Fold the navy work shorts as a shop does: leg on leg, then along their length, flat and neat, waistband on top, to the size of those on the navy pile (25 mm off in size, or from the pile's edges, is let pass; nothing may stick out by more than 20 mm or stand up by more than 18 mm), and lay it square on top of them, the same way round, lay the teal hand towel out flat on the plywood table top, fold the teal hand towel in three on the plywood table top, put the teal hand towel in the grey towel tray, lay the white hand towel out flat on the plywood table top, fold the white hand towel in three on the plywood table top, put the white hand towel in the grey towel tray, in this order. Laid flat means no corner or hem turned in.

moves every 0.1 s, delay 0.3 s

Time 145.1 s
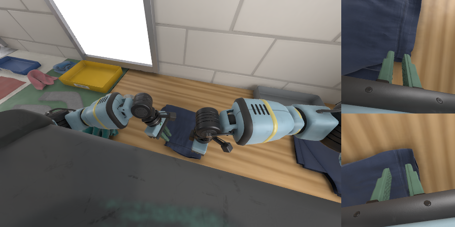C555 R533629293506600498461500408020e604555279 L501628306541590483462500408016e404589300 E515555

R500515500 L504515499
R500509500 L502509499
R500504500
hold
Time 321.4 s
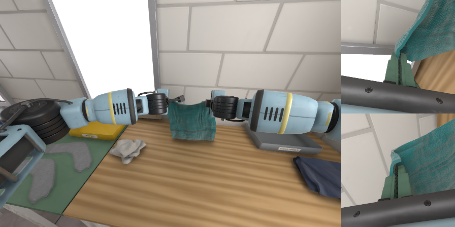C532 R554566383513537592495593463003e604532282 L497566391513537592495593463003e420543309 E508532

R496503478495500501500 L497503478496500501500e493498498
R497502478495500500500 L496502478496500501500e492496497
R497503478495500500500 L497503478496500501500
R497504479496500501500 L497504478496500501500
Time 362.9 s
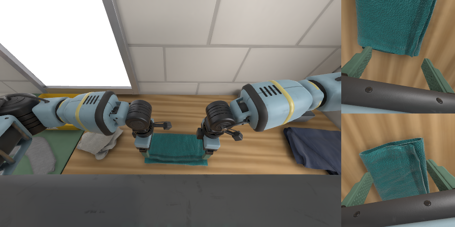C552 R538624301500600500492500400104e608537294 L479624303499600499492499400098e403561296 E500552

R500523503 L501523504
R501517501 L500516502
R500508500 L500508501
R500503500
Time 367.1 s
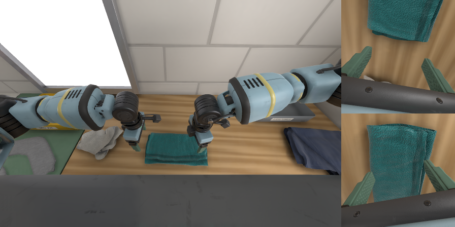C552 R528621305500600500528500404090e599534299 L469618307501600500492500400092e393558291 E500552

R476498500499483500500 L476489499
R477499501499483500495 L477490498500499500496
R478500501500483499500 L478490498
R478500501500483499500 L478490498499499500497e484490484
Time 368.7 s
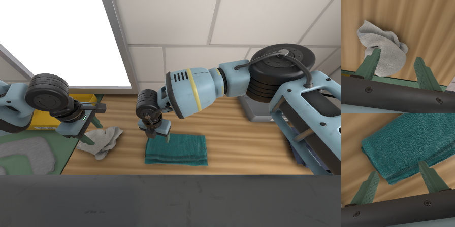C552 R488618306506600499596494472073e558537306 L428601303500600500498500400062e364546259 E500552

R493501500 L493499499
R498501501500499500500 L498500500500500500497
hold
hold
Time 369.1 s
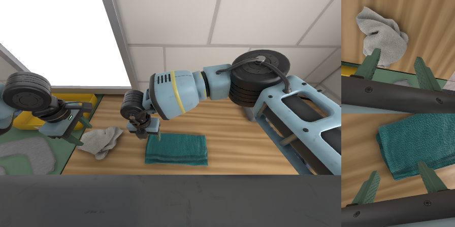C552 R479619306507600499599492490070e549540305 L421600302501600500499500400062e361545252 E500552

L500500500
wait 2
R500506500
R500512500500500499500
R500519500500500498500
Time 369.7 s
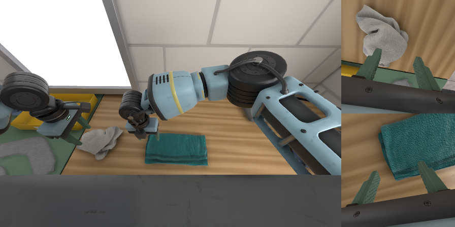C552 R478619306507600499599493492070e548540304 L419599302501600500499500400059e361545251 E500552

R500522501500500498503
R500525500500500498500
R499525500500500498500
R499525500500500498500
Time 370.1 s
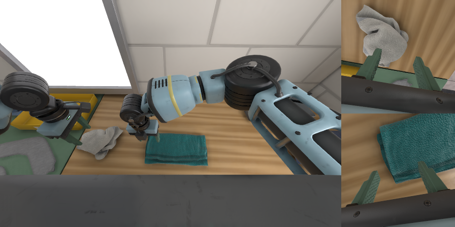C552 R478624306509600499599491492070e546543304 L419599302500600500499500400059e361545251 E500552

R500523501500499498500
R500519500
R500513500500500499500
R500507500
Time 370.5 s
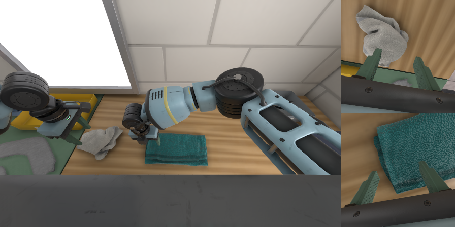C552 R478634306512599499599488492073e543549303 L419599302500600500499500400059e361545251 E500552

hold
R500500500
hold
R500500500
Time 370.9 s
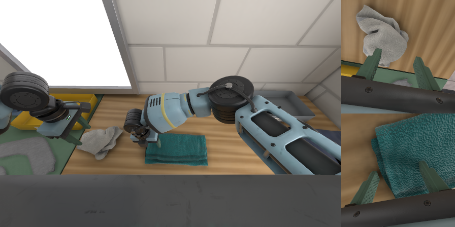C552 R478640306514599499599486492073e541553302 L419599302500600500499500400059e361545251 E500552

R500502500
R500503500
R501504500
R501504500
R501504500
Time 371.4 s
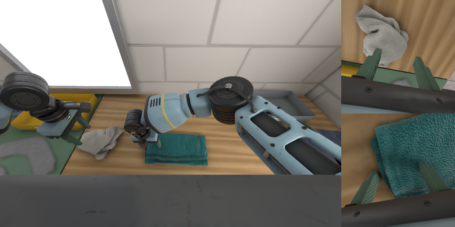C552 R478641306514599499599486492073e541554302 L419599302501600500499500400059e361545251 E500552

R500504500
R500504500
hold
hold
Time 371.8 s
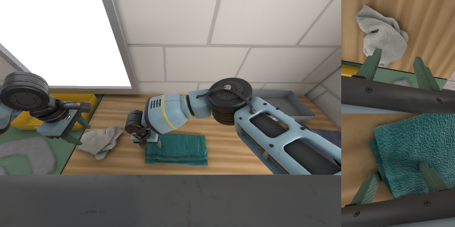C552 R478642306514599499599486492073e541555302 L419599302501600500499500400059e361545251 E500552

R501504500500500499494
R502504500
R503503500499500498490
R504503500499500497500
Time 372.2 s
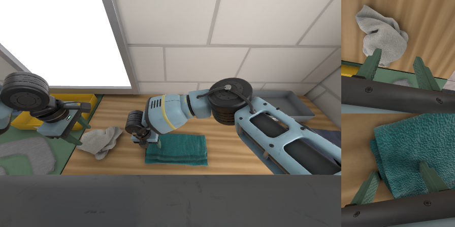C552 R478642307513599499599487492073e541555302 L419600302500600500499500400059e361545251 E500552

R505503500500500497493
R506503500500500497500
R506503500500500497493
R506503500500500496500
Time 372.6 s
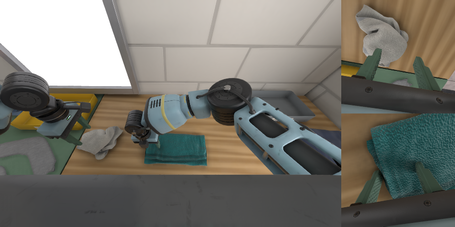C552 R479642307515599499599485493056e541555302 L420599302501600500499500400059e361545251 E500552

R505503500499500497493
R506503500499501497500
R506503500500501497493
R506503500500500497500
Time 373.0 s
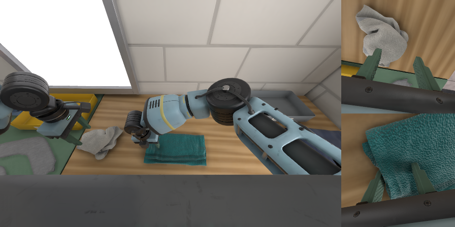C552 R480642306518598499598482493043e540555302 L420599302501600500499500400059e361545251 E500552

R505503499500500497493
R505503499
R504503500499500498494
R505503500499500498500
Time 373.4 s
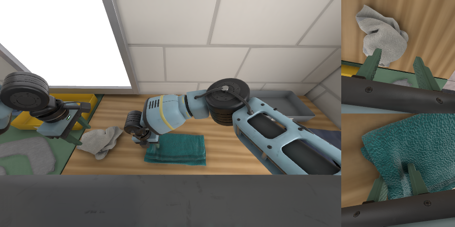C552 R481643306521598499598479493029e539555301 L419599302501600500499500400059e361545251 E500552

R504503500500500498492
R504503500500500498500
R504503500500500498491
R504503500500500498491
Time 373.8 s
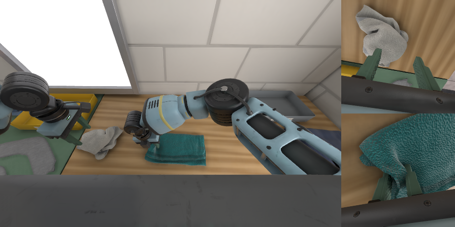C552 R483643306524597498597476493018e539555301 L419599302501600500499500400059e361545251 E500552

R505504500500500498493
R504504500500500499494
R503503500500500499494
R502503500500501500494
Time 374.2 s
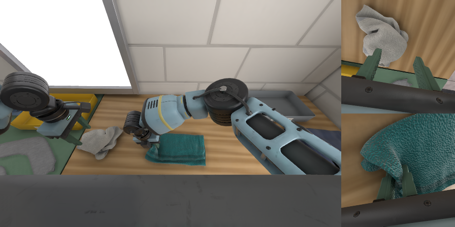C552 R484642306526596498596474493012e538554301 L420599302501600500499500400059e361545251 E500552

R502503500500501500495
hold
hold
hold
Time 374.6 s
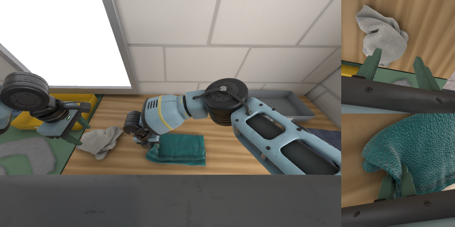C552 R484642306527596498596473492011e538554301 L419599302501600500499500400059e361545251 E500552

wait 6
R504495500
R509489500
R513481500
R516475500499500499500
R517472500
R518473500
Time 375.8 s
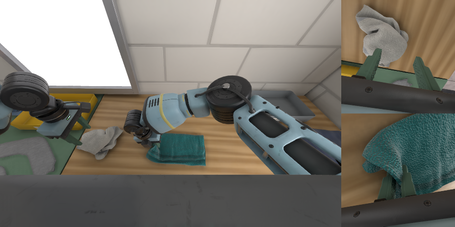C552 R486640306527596498596473492010e540552302 L420599302501600500499500400059e361545251 E500552

R520474499500500498500
R521475499
R522476499499500498500
R522476499499500498500
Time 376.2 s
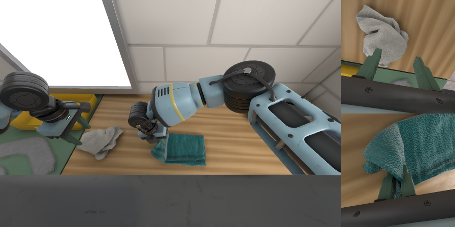C552 R493629306527596498596473492010e549544305 L419599302501600500499500400059e361545251 E500552

R522475499
R523476499500500498500
R522476499500500497500
R522475500499500496500
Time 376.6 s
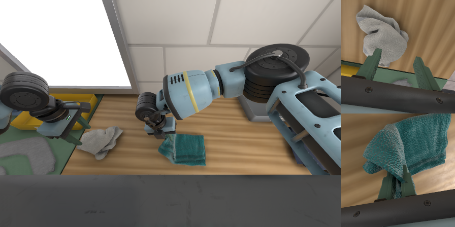C552 R502618306529596497595471493010e558536306 L419599302501600500499500400059e361545251 E500552

R522475500499500496500e516480496
R522475500499500496500
R522475501500500496500
R522475502500500496500
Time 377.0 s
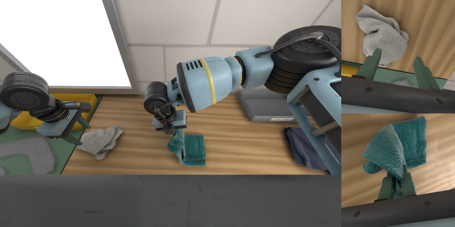C552 R511608306532595497595468493010e567529305 L419599302501600500499500400059e361545251 E500552

R522475502500500496500
R522476502499500496500
R523476503499500496500
R522477503499500496500
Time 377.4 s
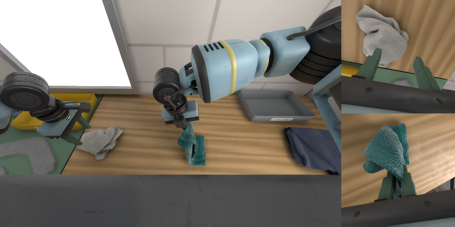C552 R521597306536593497593464493010e575521303 L419599302501600500499500400059e361545251 E500552

R522477504500499496500
R522478506500498496500e514485491
R523478508500498496500e511482489
R522478510500499496500e510478487
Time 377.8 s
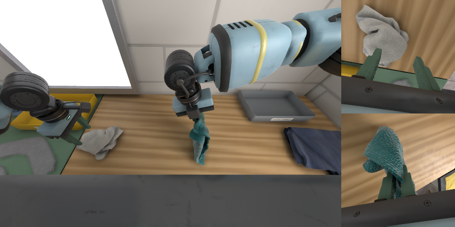C552 R531586307540592496591460493010e583516300 L419599302501600500499500400059e361545251 E500552

R522478512500499496500e508479487
R522478513499498496500e506480487
R522479514499498496500e505481487
R522478516500498496500e506484488
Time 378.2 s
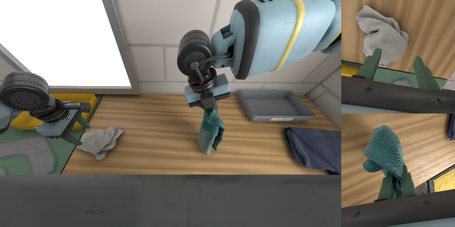C552 R540577311545590498589455495010e589508295 L419599302501600500499500400059e361545251 E500552

R523480516500498496500
R522481517500498496500
R517485514500499496500
R511490510500499497500
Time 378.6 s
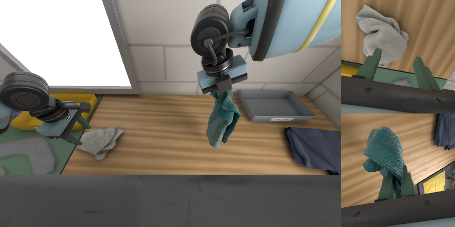C552 R550568317549587498587451498010e592500289 L420599302501600500499500400059e361545251 E500552

R506495505
hold
hold
hold
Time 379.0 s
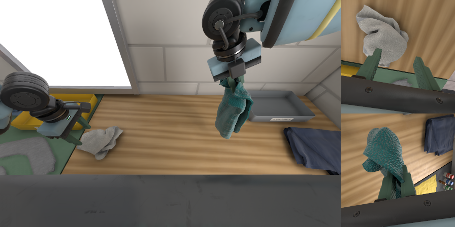C552 R557561323552585499585448499010e595499287 L419600302500600500499500400059e361545251 E500552

hold
hold
hold
hold
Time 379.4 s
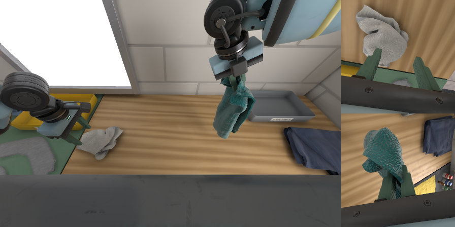C552 R558561323552585499585448499010e596499287 L419599302501600500499500400059e361545251 E500552

R500500500500499498500
hold
R500499500500500499500
hold
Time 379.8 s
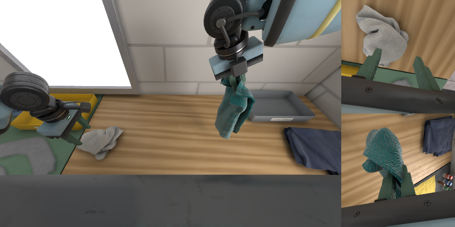C552 R558561323552585499585448499010e596499287 L419599302501600500499500400059e361545251 E500552

hold
R500500500
hold
hold
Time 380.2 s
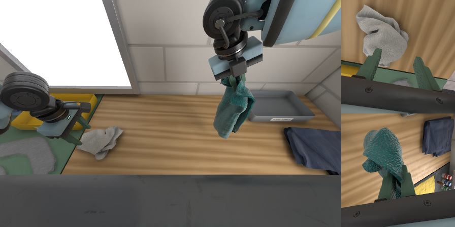C552 R558561323553585499585447500010e595499287 L419599302501600500499500400059e361545251 E500552

hold
hold
hold
hold
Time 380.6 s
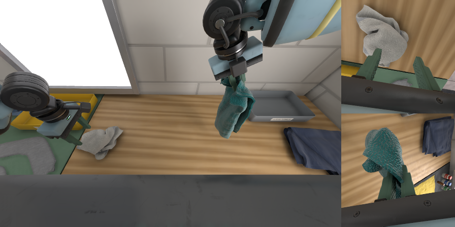C552 R557561323553585499585447499010e595499287 L419600302501600500499500400059e361545251 E500552

hold
hold
hold
hold
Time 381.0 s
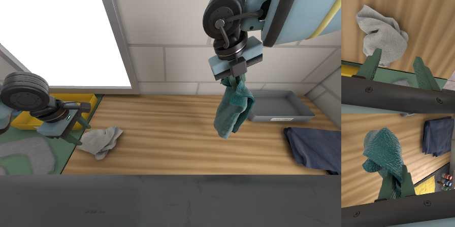C552 R557561323553585499585447499010e595499287 L419599302501600500499500400059e361545251 E500552

hold
hold
hold
hold
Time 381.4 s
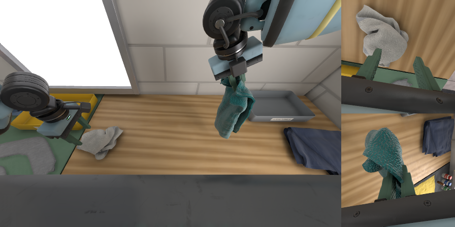C552 R557561323553585499585447499010e595499287 L419599302501600500499500400059e361545251 E500552

hold
hold
hold
hold
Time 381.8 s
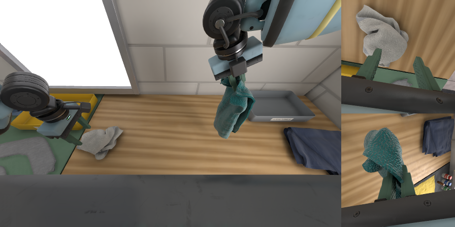C552 R557561323553585499585447499010e595499287 L419599302501600500499500400059e361545251 E500552

hold
hold
B500499501
B499496506
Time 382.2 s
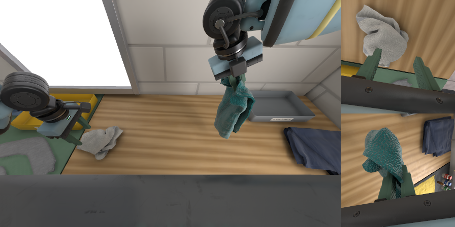C552 R557561323553585499585447499010e595499287 L419599302501600500499500400059e361545251 E500552

B498489513
B497482522
B496476529
B495471535
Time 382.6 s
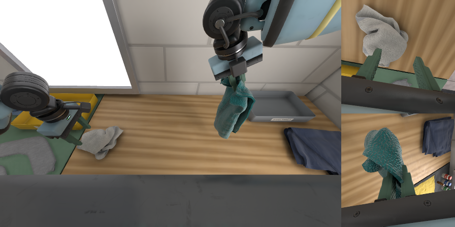C552 R558561323553585499585447499010e596499287 L420600302501600500499500400059e361545251 E500552

B495468540
B495466543
B495465543
B495466542
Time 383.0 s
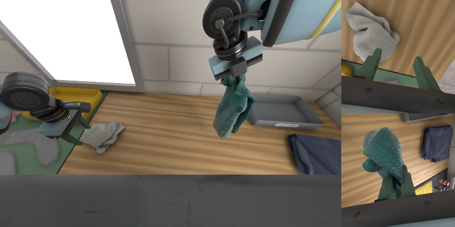C552 R558561323553585499585447499010e595499287 L420600302501600500499500400059e361545251 E500552

B495469538
B496473533
R498500500499499500500 B497478527
B498485520
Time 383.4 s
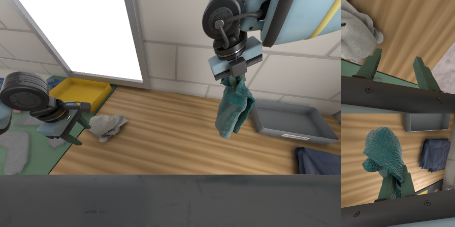C552 R557561323554584499584446499010e595499287 L419599302501600500499500400059e361545251 E500552

R499500501 B498491512
R499500500500499500500
hold
R499499500
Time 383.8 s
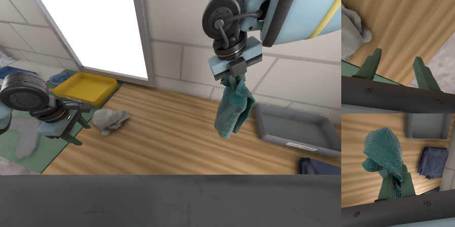C552 R557561323553585499585447499010e595499288 L419599302500600500499500400059e361545250 E500552

hold
hold
hold
hold
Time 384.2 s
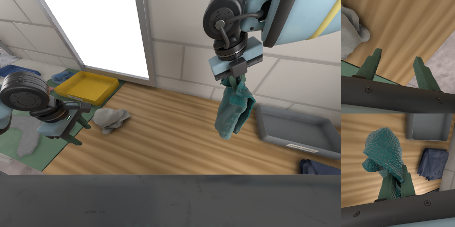C552 R558561323553585499585447500010e595499287 L420600302501600500499500400059e361545251 E500552

hold
E496500
E478497
E447493
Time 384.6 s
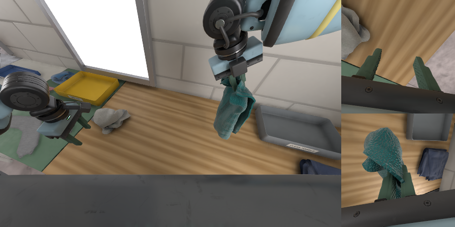C552 R558561323553585499585447500010e595499287 L419599302501600500499500400059e361545251 E500552

E412488
E385484
E370482
E372482
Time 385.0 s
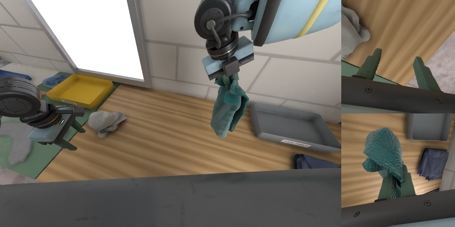C551 R550561327553585504584447506010e591499294 L414600295501600500507500400059e360546240 E495551

E389484
E420488
hold
hold
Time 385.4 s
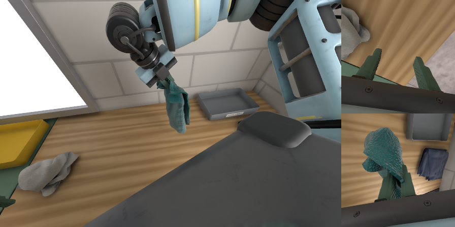C547 R497562337544585529570447547010e548501328 L394601242501600500555500416059e374547168 E466547

hold
hold
hold
hold
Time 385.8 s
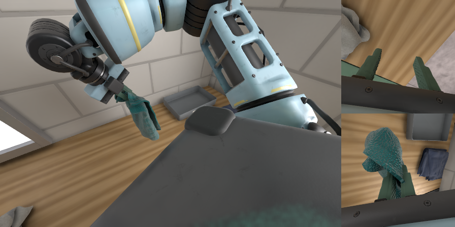C545 R468563331535585540555447564010e520501337 L395602212500600500575500434059e396548135 E450545

hold
R505499507500500499500
R510499515500501499500
R516498523500502499500
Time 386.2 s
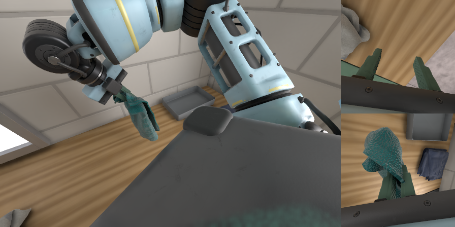C545 R468563331535585540555447565010e520502337 L395602211500600500576500435059e396548134 E450545

R519498528500503498500
R521498530500503497500
R521498530501503497500e522502508
R521498530501503498500e522502507
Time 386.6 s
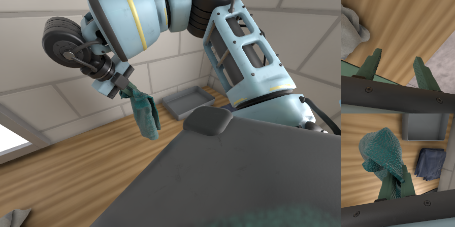C545 R473563338537584540556446563010e524503339 L395602211501600500576500435059e397548134 E450545

R521498530501503498500e521502506
R522499530500503498500
R522498529501503498500
R522499529501503497500
